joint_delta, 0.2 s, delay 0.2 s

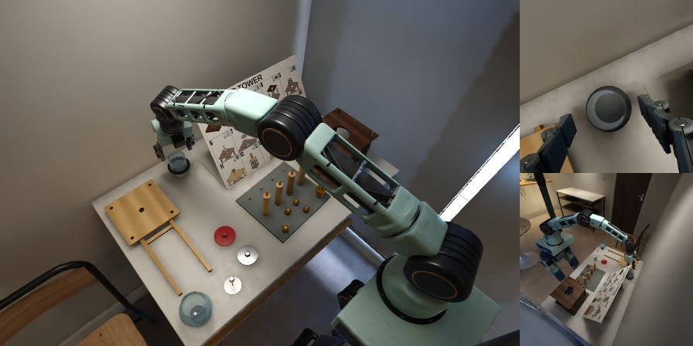R joints -14 62 -1 53 -10 48 30, 772 133 118, 33 -7 -94, -19 -98 0, 80. Torso joints 399. Base. Camera 79 401 914, 45 -41 -80, -67 -75 1

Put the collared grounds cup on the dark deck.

R499512499494500491502500 B500500500
